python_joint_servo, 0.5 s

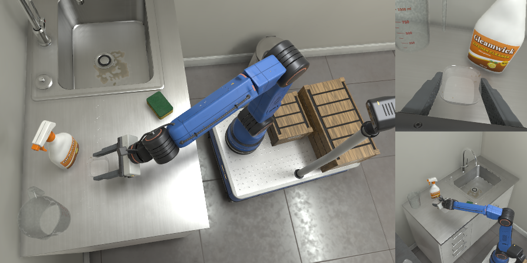R joints -20 2 97 -38 38 49, 1011 88 966, 79 -11 -61, -14 -99 0, 70. Camera 849 400 2037, -18 -31 -93, -96 27 9
arm.servo_j([-0.345, 0.043, 1.693, -0.660, 0.656, 0.859])
arm.gripper.move(0.070)

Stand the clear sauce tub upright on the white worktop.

arm.servo_j([-0.357, 0.076, 1.712, -0.712, 0.616, 0.927])
arm.gripper.move(0.068)
